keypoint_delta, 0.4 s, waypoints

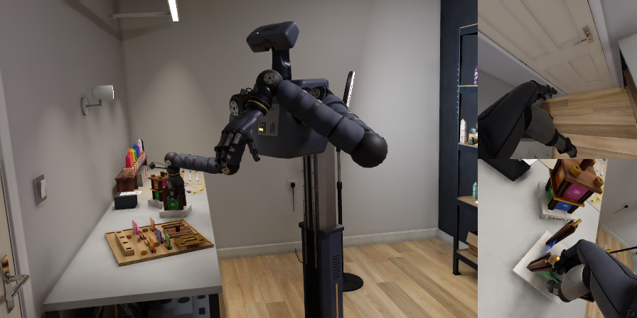R -363 535 2196, -1 98 -21, -2 21 98, 17, tips 15 27 124, 21 58 125, 4 60 125, -13 68 122, -28 70 109. L -13 189 1163, 0 100 0, 84 0 54, 96, tips 15 12 123, 21 -106 124, 4 -106 125, -13 -107 122, -28 -104 102. Base. Camera 625, -1 16 99, 100 6 0

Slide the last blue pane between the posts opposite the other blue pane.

R500496500500499496500501505t500500500i501503500m500503500r500500500l500500500 L500500500 B500500500
